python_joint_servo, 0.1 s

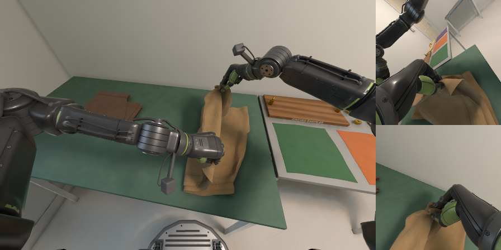R joints 92 46 -87 91 72 -49 65, 619 -144 968, 9 46 -88, 100 -7 7, 2, tips 16 26 124, 23 43 123, 6 43 124, -10 43 56, -22 41 51. L joints 90 31 -102 130 47 -33 33, 321 -83 893, 18 -30 -94, -5 95 -31, 0, tips 15 -39 125, 22 -51 126, 2 -48 126, -13 -47 122, -28 -49 109. Torso joints 339. Base. Head 0 48. Camera 102 -1 1306, 67 0 -75, 0 -100 0
right.servo_j([1.598, 0.802, -1.515, 1.594, 1.253, -0.855, 1.129])
right.gripper.move(0.002)
right.move_thumb(0.016, 0.026, 0.124)
right.move_index(0.023, 0.043, 0.123)
right.move_middle(0.006, 0.043, 0.124)
right.move_ring(-0.010, 0.043, 0.056)
right.move_little(-0.022, 0.041, 0.051)
left.servo_j([1.576, 0.534, -1.772, 2.270, 0.820, -0.570, 0.581])
left.gripper.move(0.000)
left.move_thumb(0.015, -0.039, 0.125)
left.move_index(0.022, -0.051, 0.126)
left.move_middle(0.002, -0.048, 0.126)
left.move_ring(-0.013, -0.047, 0.122)
left.move_little(-0.028, -0.049, 0.109)
torso.move(0.339)
base.move(0.000, 0.000, 0.000)
head.move(-0.001, 0.839)

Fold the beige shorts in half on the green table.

right.servo_j([1.592, 0.802, -1.518, 1.595, 1.247, -0.849, 1.132])
right.gripper.move(0.000)
right.move_thumb(0.018, 0.056, 0.113)
right.move_index(0.019, 0.032, 0.118)
right.move_middle(0.004, 0.033, 0.117)
right.move_ring(-0.011, 0.043, 0.056)
right.move_little(-0.021, 0.041, 0.051)
left.servo_j([1.425, 0.551, -1.640, 2.268, 0.873, -0.662, 0.436])
left.move_thumb(0.019, -0.074, 0.108)
left.move_index(0.019, -0.031, 0.117)
left.move_middle(0.005, -0.038, 0.120)
left.move_ring(-0.013, -0.048, 0.122)
left.move_little(-0.028, -0.050, 0.109)
torso.move(0.343)
